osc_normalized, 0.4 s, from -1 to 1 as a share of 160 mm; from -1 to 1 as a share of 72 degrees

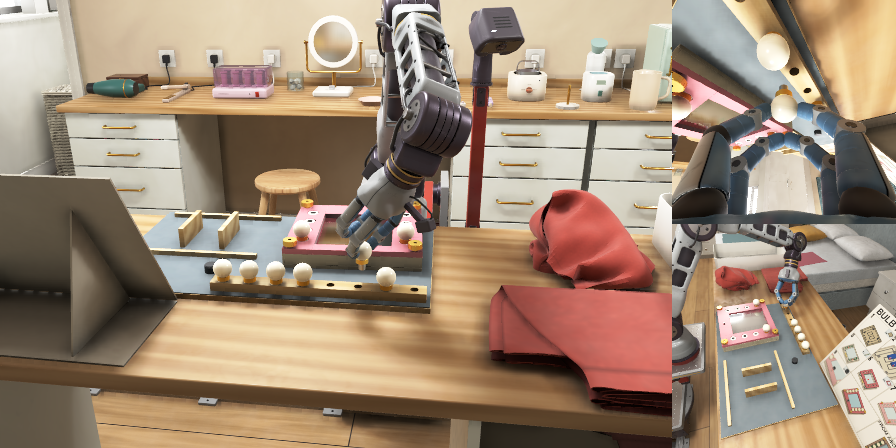R 829 -33 903, -29 -48 -83, 85 -53 1, 24, tips 19 -19 146, 18 21 146, -18 6 142, -18 -5 142. Base. Camera 1786 86 1314, -92 -15 -37, -15 99 -2

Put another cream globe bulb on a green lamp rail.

[-0.587, 0.221, 0.204, -0.002, 0.003, -0.168, 0.86, 0.000, 0.000, 0.000, 0.000, -0.002, 0.008, 0.000, -0.002, 0.006, 0.000, -0.007, 0.009, 0.000, 0.000, 0.000]
